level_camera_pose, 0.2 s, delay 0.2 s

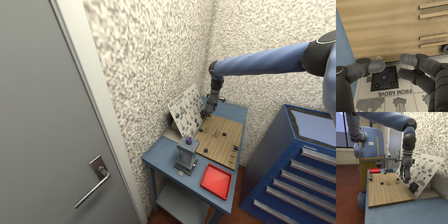R 319 530 763, 0 100 -1, -70 -1 -71, 24, tips 0 -24 159, 15 22 161, -15 22 160. Base. Camera 619, 0 56 83, 100 0 0
R580633441500600499430499429024t500500500i500500500m500500500 B500500500

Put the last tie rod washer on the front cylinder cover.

R584639449500600501431501427023
